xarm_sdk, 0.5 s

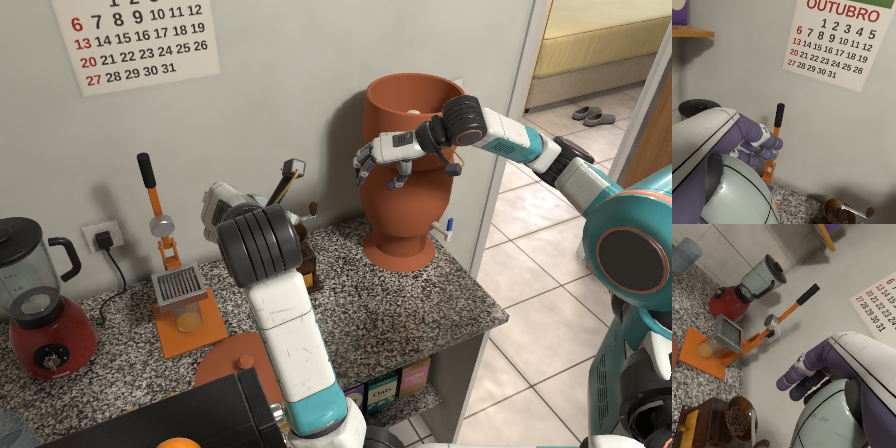R 514 -310 1228, 33 -15 -93, 90 36 26, 53, tips 15 14 122, 21 82 123, 4 82 123, -12 82 119, -27 84 106. L 602 26 1381, -2 -79 -61, -99 10 -9, 93, tips 15 10 122, 21 -103 119, 4 -105 123, -13 -106 119, -28 -102 98. Camera 300 534 1820, 26 -73 -63, -94 -34 0
right.set_servo_cartesian([513.7, -310.1, 1228.2, 164.5, 14.4, 107.7])
right.set_gripper_position(484)
right.move_thumb(15.1, 13.6, 121.9)
right.move_index(21.2, 81.6, 123.0)
right.move_middle(3.5, 81.7, 123.0)
right.move_ring(-12.4, 82.4, 119.2)
right.move_little(-27.2, 83.6, 105.9)
left.set_servo_cartesian([601.7, 25.8, 1381.3, -171.6, -52.0, -102.3])
left.set_gripper_position(850)
left.move_thumb(15.0, 9.7, 122.0)
left.move_index(21.3, -103.4, 119.1)
left.move_middle(4.0, -104.9, 122.9)
left.move_ring(-12.6, -105.6, 119.4)
left.move_little(-28.4, -101.5, 98.4)

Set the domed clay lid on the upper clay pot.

right.set_servo_cartesian([563.1, -230.7, 1146.6, 167.8, 15.0, 125.7])
right.set_gripper_position(485)
right.move_thumb(15.2, 13.7, 121.9)
right.move_middle(3.6, 81.4, 123.0)
right.move_ring(-12.3, 82.1, 119.2)
right.move_little(-27.2, 83.5, 106.4)
left.set_servo_cartesian([601.6, 25.9, 1381.4, -171.6, -52.0, -102.3])
